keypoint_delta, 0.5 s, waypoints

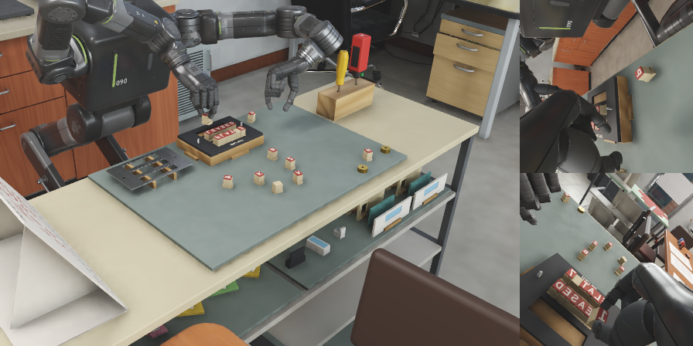R -108 684 1406, 11 99 -7, 81 -14 -58, 6, tips 15 32 124, 16 60 125, 6 45 62, -10 43 55, -22 42 50. L 81 693 1490, -10 83 -55, 99 1 -17, 14, tips 16 -26 124, 15 -68 125, 7 -43 74, -10 -40 66, -21 -39 60. Base. Camera 793, 2 52 85, 100 -4 0

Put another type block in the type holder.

R486528514504500493490501495t501515495i502486495m500500500r500500500l500500500 L500501499505499500496499502t500500500i500500500m500500500r500500500l500500500 B500500500
